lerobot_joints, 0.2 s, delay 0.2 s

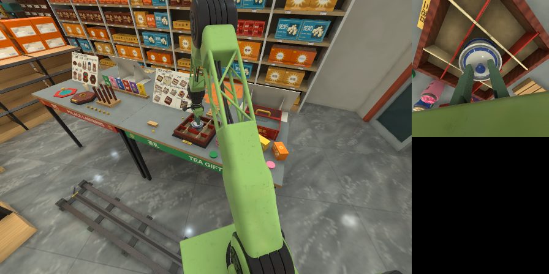R joints 0 43 104 0 33 -99, 857 -7 75, 1 0 -100, 99 15 1, 30. Torso joints 620. Base. Head -16 43. Camera 19 172 746, 70 -20 -69, -28 -96 0
{"j1.pos": 0.5, "j2.pos": 42.8, "j3.pos": 103.7, "j4.pos": -0.1, "j5.pos": 33.2, "j6.pos": -98.9, "grip.pos": 29, "t1.pos": 619.5, "forward.pos": 0.0, "left.pos": 0.0, "turn_left.pos": 0.0, "pan.pos": -16.0, "tilt.pos": 43.4}

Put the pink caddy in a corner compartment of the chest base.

{"j1.pos": 0.6, "j2.pos": 41.9, "j3.pos": 103.6, "j4.pos": -0.1, "j5.pos": 34.3, "j6.pos": -99.0, "grip.pos": 29, "t1.pos": 619.6, "forward.pos": 0.0, "left.pos": 0.0, "turn_left.pos": 0.0, "pan.pos": -16.0, "tilt.pos": 43.4}
